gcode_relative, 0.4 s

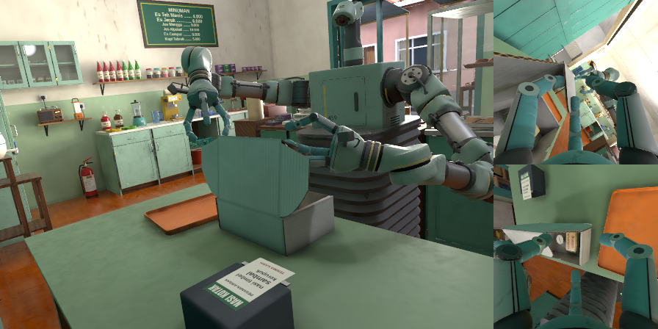R 589 -113 250, 31 49 -81, -49 -65 -58, 81, tips 0 -49 146, 42 24 146, -42 24 147. L 588 167 234, 43 -87 25, -10 23 97, 36, tips 0 26 147, 22 -13 146, -21 -14 147. Base. Camera 1125 630 350, -65 -73 -22, -73 68 -11

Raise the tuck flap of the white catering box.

T1 G91 G1 X8.4 Y1.4 Z-1.8 A0.0 B0.0 C0.0 S56.4
T1 M100 (thumb) 0.0 13.6 0.1
T1 M100 (index) -12.6 -7.1 0.1
T1 M100 (middle) 10.9 -6.4 0.1
T2 G91 G1 X3.7 Y-0.6 Z13.0 A0.9 B16.2 C0.0 S33.9
T2 M100 (middle) -1.4 0.4 -0.1
